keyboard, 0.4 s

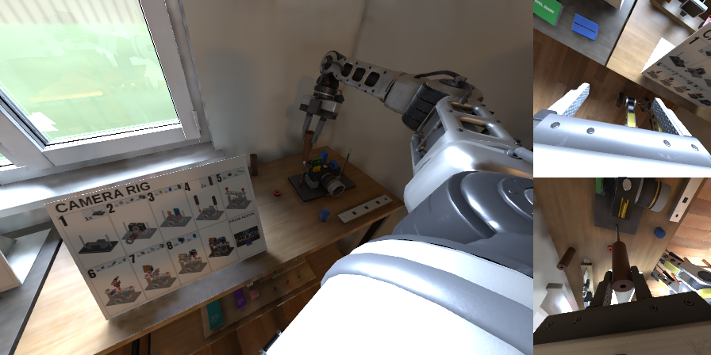R 142 290 535, -23 94 -25, 73 0 -68, 31. L -441 200 4, -9 99 12, 77 0 64, 110. Base. Head -40 41. Camera 537, 0 66 75, 100 0 0

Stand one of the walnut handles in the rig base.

R> f13 w1 x5
